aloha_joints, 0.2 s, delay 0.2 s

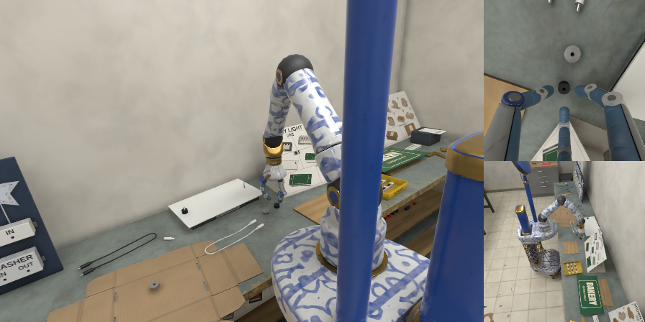R joints 11 38 -6 105 6 36 -13, 506 -119 48, 1 0 -100, 99 -11 1, 38, tips 0 -27 146, 23 14 146, -23 14 147. Torso joints 585. Base. Camera -273 453 594, 82 -45 -36, -52 -85 -10
[0.184, 0.671, -0.098, 1.832, 0.104, 0.637, -0.232, 0.27, 0.000, -0.027, 0.146, 0.023, 0.014, 0.146, -0.023, 0.014, 0.147, 0.585, 0.000, 0.000, 0.000]

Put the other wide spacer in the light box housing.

[0.189, 0.734, -0.089, 1.831, 0.111, 0.572, -0.236, 0.27, 0.000, -0.027, 0.146, 0.024, 0.014, 0.146, -0.024, 0.014, 0.147, 0.585, 0.000, 0.000, 0.000]
